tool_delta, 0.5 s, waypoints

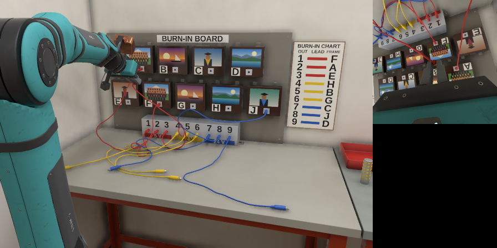R -189 202 1167, 34 57 75, -91 1 41, 10. Camera 1277, 0 30 95, 100 1 0

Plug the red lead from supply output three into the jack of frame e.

R505626548488500493490
